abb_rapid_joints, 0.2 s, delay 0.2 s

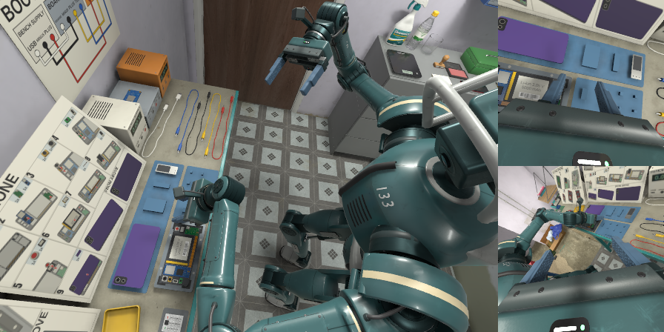R joints 56 54 -17 117 -64 80 9, 396 -154 338, 17 86 -48, 82 -40 -41, 110. L joints 75 39 -86 110 -141 87 89, 536 168 62, 59 18 -79, 29 -96 0, 56. Torso joints 381. Base. Camera 339 368 750, 10 -52 -85, -91 -39 14
T_ROB_R: MoveAbsJ [56.5,54.0,-17.2,117.0,-64.4,80.2,9.4], vmax, fine, tool0;
T_ROB_R: g_MoveTo 110.0;
T_ROB_L: MoveAbsJ [74.9,38.8,-86.4,109.9,-141.3,87.4,89.1], vmax, fine, tool0;
T_ROB_L: g_MoveTo 56.1;
Set_torso [381.0];
Set_base [0.0,0.0,0.0];

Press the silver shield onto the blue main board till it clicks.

T_ROB_R: MoveAbsJ [56.4,54.1,-17.2,117.0,-64.4,80.2,9.3], vmax, fine, tool0;
T_ROB_L: MoveAbsJ [76.1,22.7,-85.8,88.2,-141.9,83.8,84.9], vmax, fine, tool0;
T_ROB_L: g_MoveTo 38.1;
